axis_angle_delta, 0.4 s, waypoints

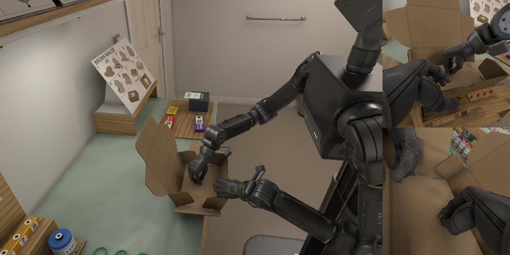R 469 -8 863, -3 15 -99, 68 72 8, 0, tips 11 35 101, 19 40 105, 2 39 103, -10 40 101, -23 44 92. L 365 33 914, 6 -71 -70, -100 -3 -6, 34, tips 13 -16 104, 17 -62 105, 3 -63 105, -11 -63 102, -23 -64 91. Base. Camera 405 684 1599, 11 -82 -56, -99 -13 -1

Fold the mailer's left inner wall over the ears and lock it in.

right position: -0.2 -0.2 -1.0; rotation: 0.01 0.97 -0.23 1.1; thumb: 0.0 0.0 -0.1; index: 0.0 -0.1 -0.1; middle: -0.1 0.4 0.3; ring: 0.0 0.3 0.2; little: 0.0 0.1 0.0
left position: 0.1 0.0 0.0; gripper: 2.1; thumb: 0.0 -0.4 0.0; index: 0.0 0.8 0.0; middle: 0.0 0.8 0.0; ring: 0.0 0.8 0.0; little: 0.0 0.9 0.0
base: 0.0 0.0 0.0
